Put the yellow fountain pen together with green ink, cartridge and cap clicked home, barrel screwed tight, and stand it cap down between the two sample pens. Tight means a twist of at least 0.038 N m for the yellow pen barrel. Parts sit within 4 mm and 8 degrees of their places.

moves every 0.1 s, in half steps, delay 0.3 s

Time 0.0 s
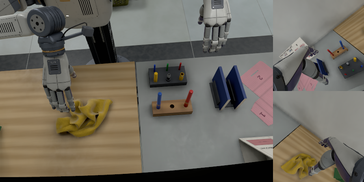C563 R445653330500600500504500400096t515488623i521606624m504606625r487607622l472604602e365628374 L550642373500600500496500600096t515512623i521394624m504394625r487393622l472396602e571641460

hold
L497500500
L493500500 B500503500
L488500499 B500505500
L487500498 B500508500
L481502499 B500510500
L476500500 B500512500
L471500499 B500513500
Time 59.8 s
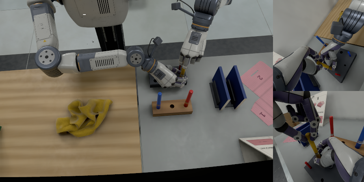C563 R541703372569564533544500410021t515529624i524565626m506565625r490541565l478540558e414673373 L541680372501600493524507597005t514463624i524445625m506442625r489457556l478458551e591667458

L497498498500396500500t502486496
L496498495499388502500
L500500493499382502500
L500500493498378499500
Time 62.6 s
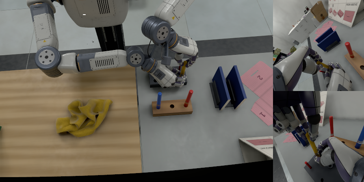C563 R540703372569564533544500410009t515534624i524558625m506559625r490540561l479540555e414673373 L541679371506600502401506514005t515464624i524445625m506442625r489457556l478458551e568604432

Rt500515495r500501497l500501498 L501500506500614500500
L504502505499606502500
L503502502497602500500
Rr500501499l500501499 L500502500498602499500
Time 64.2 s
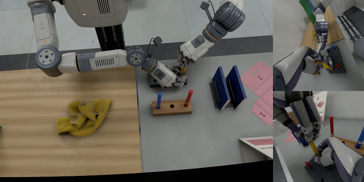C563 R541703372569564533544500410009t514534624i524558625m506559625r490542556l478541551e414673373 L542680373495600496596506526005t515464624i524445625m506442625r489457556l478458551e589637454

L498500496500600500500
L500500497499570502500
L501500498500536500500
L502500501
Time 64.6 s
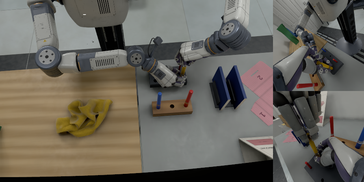C563 R541703372569564533544500410009t515534624i524558625m506559625r490542556l478541551e414673373 L542680372493600500592506460005t515464624i524445625m506442625r489457556l478458551e581624435

hold
hold
Rt501510497i499496499m500495498 L500500500502496501500t502485495m500508497
Rt500503499i500499499m500498499 L502498501502490501500
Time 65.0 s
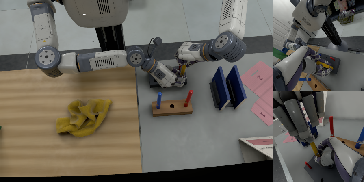C563 R541703372569564533544500410009t514534624i524558625m506559625r490542556l478541551e414673373 L542680372493600501580506440005t515464624i524445625m506442625r489457556l478458551e579623431

Rt500499500i500501500m500501500 L502498501499472502500
Rt500497500i500503500m500504500 L500500503497452500500
Rt500497500i500503500 L501500506498420499500
L501498506500394500500e543556606
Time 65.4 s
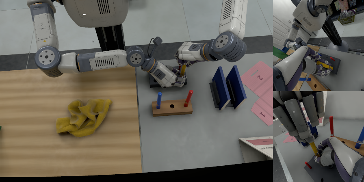C563 R541703372569564533544500410011t515533624i524559625m506559625r490542556l478541551e414673373 L542680372493600502582507444005t515463624i524445625m506442625r489457556l478458551e580624433

Ri500502500m500502500r500498502l500499502 L499498504499390502500
Rt500499500i500502500r500498506l501498505 L497500505499400502500
Rl500499504 L495500504500408500500
Ri500502501 L493500500500410500500e516686526
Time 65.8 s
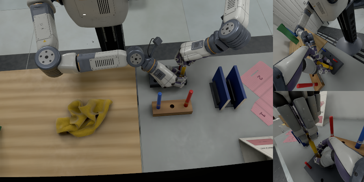C563 R541703372569564533544500410017t514530624i524562625m506563625r490542556l478541551e414673373 L542680372494600497600506497005t515464624i524445625m506442625r489457556l478458551e588634450

Rr500500502l500500502 L492498497497410500500
Rr500500502 L497498498498404499500
Rr500500502 L498498499501394498500
Rr500500502l500500502 L497498500501390498500
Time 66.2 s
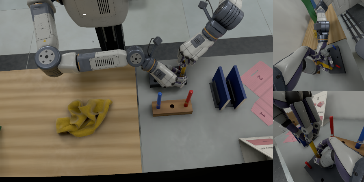C563 R541703372569564533544500410020t514530624i524565625m506564625r490540562l478540555e414673373 L541680373497600494583506555005t515463624i524445625m506442625r489457556l478458551e592665458

Rr500500502 L497498500500392500500
L497498498498394499500
Rl501499501 L500500497500398500500e495318489
L498500496500398500500e473288466
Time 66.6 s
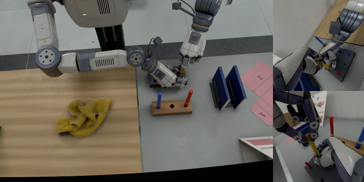C563 R541703372569564533544500410020t514530624i524565626m506564625r490540564l478540557e414673373 L541680373502600493537506593005t515464624i524445625m506442625r489457556l478458551e591671458

L496500495500396500500
L496500495500390500500
L500498493500382500500
L500498493500378500500
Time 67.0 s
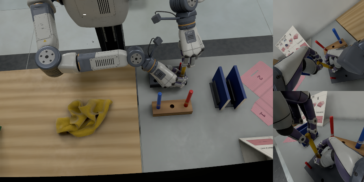C563 R541703372569564533544500410020t514530624i524565626m506564625r490540566l479539559e414673373 L541680373506600497460506592005t515464624i524445625m506442625r489457556l478458551e587630453

L500498493501374498500e403422388
L501500496501374498500
L502500497501376498500
L504500498500390500500
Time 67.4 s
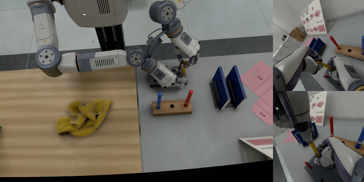C563 R541703372569564533544500410020t514530624i524565626m506564625r490540566l479539559e414673373 L541680372507600502407506536005t515464624i524445625m506442625r489457556l478458551e568605432

L504498498500410500500
L503498500500446500500e490506476
L503498500500478500500
L502500501
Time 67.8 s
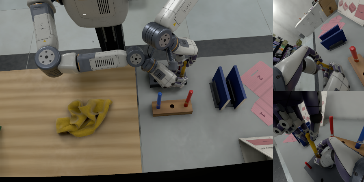C563 R540703372569564533544500410020t514530624i524565626m506564625r490540566l479539559e414673373 L541680371504600507409507460005t515464624i524445625m506442625r489457556l478458551e557602419

hold
hold
Ri500498500
Rt501504501i500494500m500496501 L500500500500502500500
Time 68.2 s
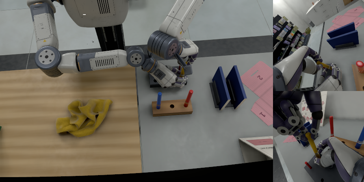C563 R541703372569564533544500410020t514530624i524565626m506564625r490540566l479539559e414673373 L541679371503600507417507445005t515463624i524445625m506442625r489457556l478458551e557602418

hold
Rt500504500i500494500m500495500 L500500500500504500500
Rt500506500i500494500m500494500 L498500499500506500500i499507497m500509495
Rt500502499i500497499m500499499 L498500499500510500500
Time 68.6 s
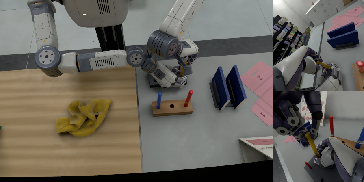C563 R541703372569564533544500410014t515532625i524560626m506562626r490540566l479539559e414673373 L541679371503600508416507446005t515463624i524445625m506442625r489457556l478458551e557602418

Rt501508497i499497498m500496497 L498500499500518500500
Rt501515495i498494497m500494496r500500497l500500498 L499500502500538500500
Rt502519494i498492497m500492497 L498500503500562500500
Rr500500497l501500497 L498500503500590500500
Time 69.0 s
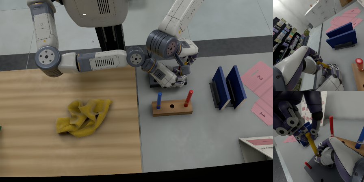C563 R541703371569564533544500410011t515533625i524558625m506560625r490540566l479539559e414673373 L541680371503600507413507452005t515464624i524445625m506443625r489457556l478458551e558602419

Rt501517494r500500497 L498500503500612500500e557518569
Rt501516494m499491496l501501497 L498500506500624500500
Rr500500497 L498500506500626500500
L501500506499624502500
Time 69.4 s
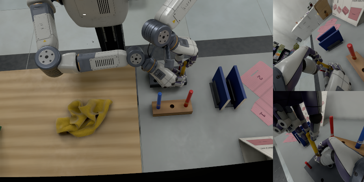C563 R540703372569564533544500410009t515535624i524557625m507560625r491540562l479539556e414673373 L541680371506600505400506505005t516464624i524445625m506443625r489457556l478458551e564603427

Rr499500497l500500498 L501500506499622502500
L501502506497616500500e592686602
L502502504497608500500
Rr500501499l500501499 L502502501500602500500
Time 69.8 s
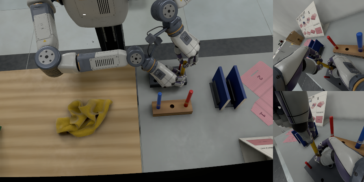C563 R541703372569564533544500410009t515535624i524557625m506560625r490540559l479540553e414673373 L541679372507600499437505577005t516464624i524445625m506443625r489457556l478458551e582620448

L502502501500602500500e510698517
L502502501500604500500
Rm500492497r500501499l500501499 L503502502500608500500t498485494m499507496
L504500501498612499500
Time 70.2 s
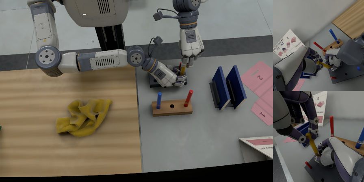C563 R541703372569565533544500410009t516535624i524557625m506559625r490541557l479541552e414673373 L541679372504600494503506600005t517463624i525444625m506443625r489457556l478458551e592660458

L504500501497606500500
Rt500518494m500493498r500502499 L504500501499596502500t496487496m501506498
Re500500500 L504500501500586500500e504362501
L507500500501586498500e494326488
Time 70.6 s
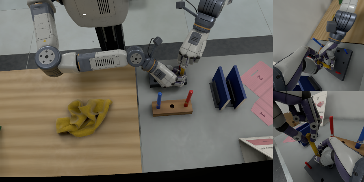C563 R541703372569565533543500410008t516534624i524556625m506559624r490541556l478541551e414673373 L541680373499600493568506573003t518462624i525443625m505444624r489457556l478458551e591669458

Ri499496499 L504500498501590498500
L501500496500594500500
L499502494499596502500t495487495i497511496m500505498
L499502494500588503500t493492497i497509497m500501499
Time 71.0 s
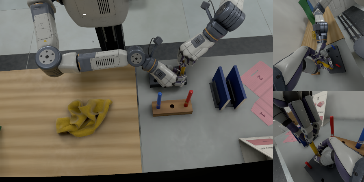C563 R541703372569565533544500410008t516534624i524555625m507559625r490543556l478542551e414673373 L542680373496600494595506530004t518462624i525442626m506444624r489457556l478458551e591648457

L500502497502558501500t495492497i497510497
Rt497517493i499495498 Lm500499500
Lt499492497i497511496
L500500503t500491497i497512496
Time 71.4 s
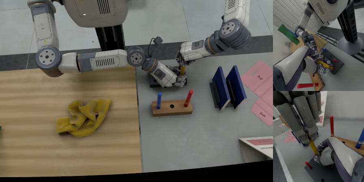C563 R541703372569564533543500410008t517535624i524556625m507559625r490543556l478542551e414673373 L542680372492600498595507468003t514462624i525440626m506447623r489457556l478458551e584627440

Lt501489496i497514495m501500500
Rt499509497i499498499m500496498 Li498511496
Rt501500500i500501500m500499500 Lt501491497m500499501
Rt500498500i500502500m500502500 Lt501492497i498510496
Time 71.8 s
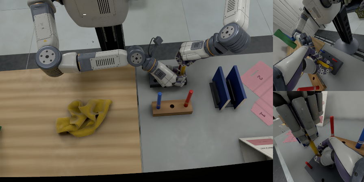C563 R541703372569564533544500410008t516535624i524555625m507559625r490543556l478542551e414673373 L542680372492600499594507466003t513462624i524441626m506446623r489457556l478458551e584627439

Rt500496500i500504500m500504500 Lt501493498m500498501
Rt499491500i501512500m500511500r500499502l500499501 Lt501493498i497509497
Rt499489499i500514500m500511500r500497503l501497503 Lt502494498
Rt499493500i500510500m500506500r500498506l501498505 Lt503493498
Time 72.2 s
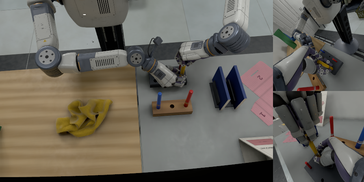C563 R541703372569564533543500410014t516531624i524558625m507562625r490543556l478542551e414673373 L542680372492600499594507466003t513462624i525441626m506446624r489457556l478458551e584627439

Rt500498500i500503500r500499504
Rl500500502
Rt500501500r500500502l500500502
R500498500 Lt504493498
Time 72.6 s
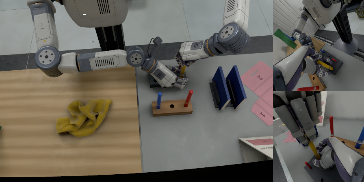C563 R541703372569564533544500410035t515522624i524571625m507571625r490540561l479539556e414673373 L542680372492600499594507466005t513463624i524441626m506445624r489457556l478458551e584627439

Rr500500502l500500502 Li498510497
R492492497r500500502l500500502 L500492500500490500500t504493498
R480484491 L500480500500468500500i498509497m500499501
R469472485r500500502 L500468503498450499500
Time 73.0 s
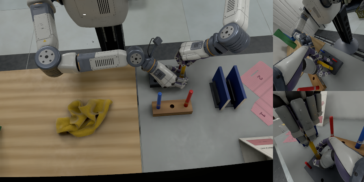C563 R541703372569564533544500410033t515523624i524571625m507571625r490540563l479539558e414673373 L542680372492600499594507466005t514463624i524441626m506445624r489457556l478458551e584627439

R465466483 L499464504497444500500
R460460484 L497462500499444502500
R452456485 L495462497499446502500
R438444483 L491468479500446500500
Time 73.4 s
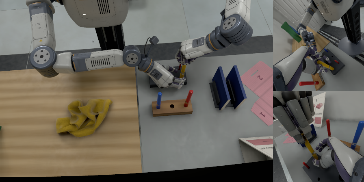C563 R536698369569564533543500410033t515523624i524571625m507571625r491540566l478539559e408670371 L542675373493600496600506493005t514463624i525441626m506445625r489457556l478458551e587630447

R428432481 L481480455500448500500
R420422478 L472492432500450500500
R418422474 L467498418500452500500
R417424471 L466502413498454499500e462426456
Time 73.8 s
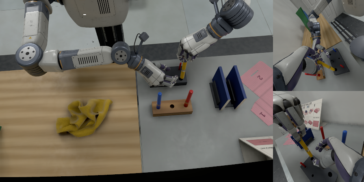C563 R524688366569564533543500410033t515523624i524571625m507571625r490540566l478539559e397662369 L540669368495600494595507529005t514463624i525441626m506445625r489457556l478458551e588632453

R420428468 L466504413498454499500t504493498i498509497
R423430468 L468504421498456499500
R428436467 L472506432498460499500
R440448470 L481512447498470499500i497510496e471468465
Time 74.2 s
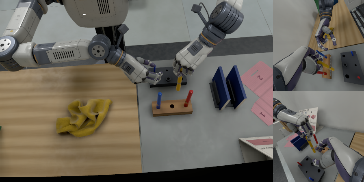C563 R508673361569564533543500410033t515523624i524571625m507571625r490540566l478539559e381652370 L534669352497600493581506558005t515463624i525441626m506445625r489457556l478458551e581618445

R457464477 L487518466e488492472
R476478488 L494520484t502493498i498509497m500499500e500506483
R492490494 Lt502494498i499507498r500500501l501500501e502506494
L501504498499498502500
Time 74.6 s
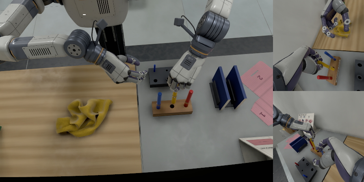C563 R496662355569564533543500410033t515523624i524571625m507571625r490540566l478539559e371647373 L529671341499600492567506574006t515464624i524442626m506444625r489457556l478458551e575611437

Lm500502499r500501501
L500500500500500500500t501496499i499505498m500500499r500501501l501501501
Lr500501502l501501502
hold
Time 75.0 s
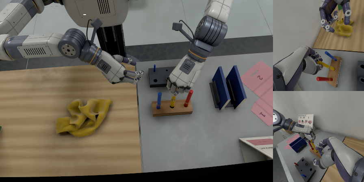C563 R495661355569564533544500410033t515523624i524571625m507571625r490540566l478539559e370647373 L529672341499600492567507574007t515465624i524442626m506444625r490457557l478458551e575612436

Lr500501502l500500502
hold
hold
hold
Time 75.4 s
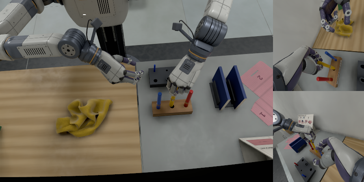C563 R495661355569564533544500410033t515523624i524571625m507571625r490540566l478539559e370647373 L529672341499600492567507574007t515465625i524442625m506443624r490458559l479459554e575612436

hold
hold
hold
L504500498
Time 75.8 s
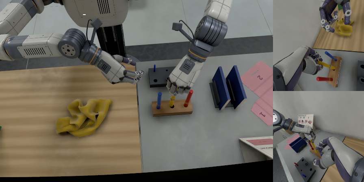C563 R495661355569564533544500410033t515523624i524571625m507571625r490540566l478539559e370647373 L529672341499600492567507574007t515465625i524442625m506443624r490459560l478459554e575612436

L505502496
L507504497
L504506498
L503510500
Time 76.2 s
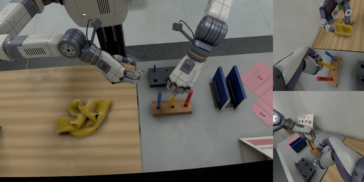C563 R495661355569564533544500410033t515523624i524571625m507571625r490540566l478539559e370647373 L530672340499600492567507574007t515465625i524442625m506443624r490459560l478459554e575612436

L500512500
L500512500
L500512500
L500500500t502494498m500501500
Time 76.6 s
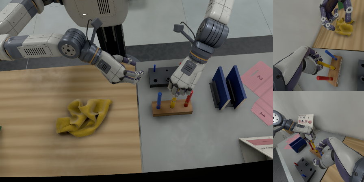C563 R495661355569564533544500410033t515523624i524571625m507571625r490540566l478539559e370647373 L530674340499600492567507574007t515465625i524442625m506443624r490459560l478459554e576613436

hold
L501496498i498505499r500499499l501500499
hold
hold
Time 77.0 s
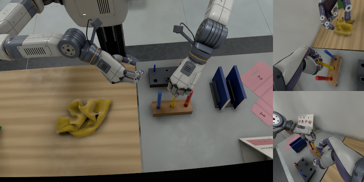C563 R495661355569564533544500410033t515523624i524571625m507571625r490540566l478539559e370647373 L530674340499600492567507574007t515465624i524442625m506443624r490459560l478459554e576613436

hold
Lt502493499i499506498
Lr500500499l500500499
Lm500502499
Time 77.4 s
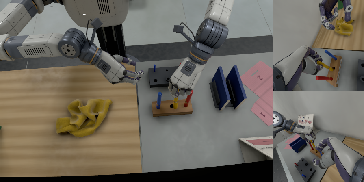C563 R495661355569564533544500410033t515523624i524571625m507571625r490540566l478539559e370647373 L530674340499600492567507574007t515465624i524442626m506444624r490458559l479459553e576613436

hold
hold
hold
hold
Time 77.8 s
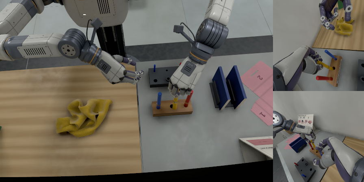C563 R495661355569564533544500410033t515523624i524571625m507571625r490540566l478539559e370647373 L530674340499600492567507574007t516465625i524442626m506444624r490458558l478459553e576613436

hold
L500496500
L498494499503500502500
L498494499507500505500
L498498499509500504500
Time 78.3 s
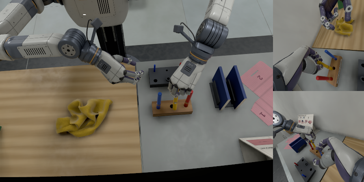C563 R495661355569564533544500410033t515523624i524571625m507571625r490540566l478539559e370647373 L530674340499600492567507574007t516465625i524442626m506444624r490458558l478459553e576613436

L500500497511500505500
L497500498511500505500
hold
Lt501493498m500501500r500499499
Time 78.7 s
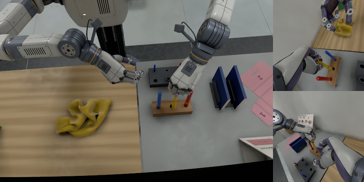C563 R495661355569564533544500410033t515523624i524571625m507571625r490540566l478539559e370647373 L530673340497600496567505574007t516465625i524442626m506444624r490458558l478459553e575613434

hold
hold
hold
hold
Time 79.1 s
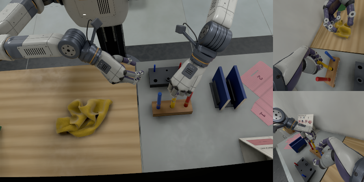C563 R495661355569564533544500410033t515523624i524571625m507571625r490540566l478539559e370647373 L529673340495600500567503574007t516465625i524442626m506444624r490458558l478459553e575614433

hold
hold
L501502498
L501506498
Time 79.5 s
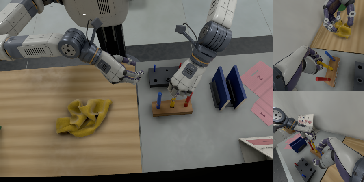C563 R495661355569564533544500410033t515523624i524571625m507571625r490540566l478539559e370647373 L529673340495600500567503574007t515465625i524442626m506444625r490457557l478459552e575614433

L501508498
L500510500
L500510500
L500512500
L500512500
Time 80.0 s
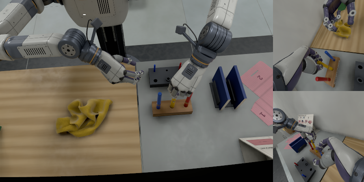C563 R495661355569564533544500410033t515523624i524571625m507571625r490540566l478539559e370647373 L530674340495600500567503574007t515465625i524442626m506444625r490457557l478459552e575614432

L500512500
L500512500
L500512500
L500510500
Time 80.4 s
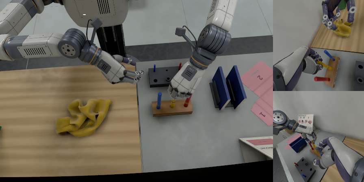C563 R495661355569564533544500410033t515523624i524571625m507571625r490540566l478539559e370647373 L530677340495600500567503574007t515465625i524442626m506444625r490457557l478459552e575615432

L500510500
L500510500
L500510500
L500508500
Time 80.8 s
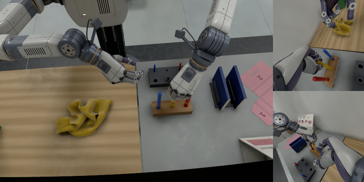C563 R495661355569564533544500410033t515523624i524571625m507571625r490540566l478539559e370647373 L530679340495600500567503574007t515465625i524442626m506444625r490457557l478459552e576616431

hold
hold
hold
Lt500497499i499503499
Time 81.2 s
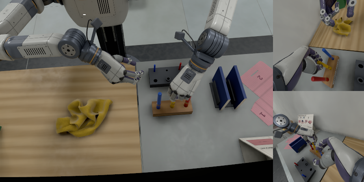C563 R495661355569564533544500410033t515523624i524571625m507571625r490540566l478539559e370647373 L530681340495600500567503574007t515465625i524442626m506444625r490457557l478459552e576616431

Lt500499500i500501500m500501500
Lt500502500i500498500m500498500
Lt500504500i500496500m500495500
Lt500509499i500491499m500490500r500501502l500500501
Lt500509499i500490499m500490500
Lt500506500i500494500m500493501r500503504l501502503
Lt500502500r500503504l501503503
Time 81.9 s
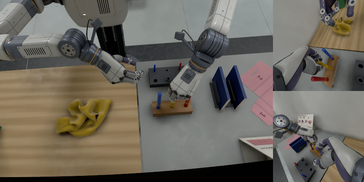C563 R495661355569564533544500410033t515523624i524571625m507571625r490540566l478539559e370647373 L530681340495600500567503574017t515470625i524437626m506439624r490458558l478459553e576616431

L500498500l501502503
Li500501500r500500502
L500494500r500500502l500500501
L500488500l500500501
